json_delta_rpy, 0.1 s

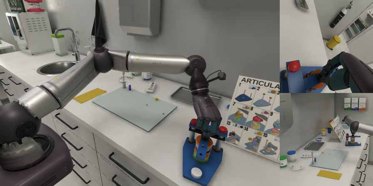R 496 -376 145, -1 0 -100, -59 -81 0, 0, tips 15 43 123, 23 52 124, 7 53 124, -10 41 59, -21 41 53. Base. Camera -4 -484 549, 68 56 -48, 63 -77 -1

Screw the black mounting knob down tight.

{"arm": {"thumb": {"thumb_x": 0.3, "thumb_y": -2.5, "thumb_z": 1.4}, "index": {"index_x": 0.1, "index_y": 1.0, "index_z": 0.5}}}
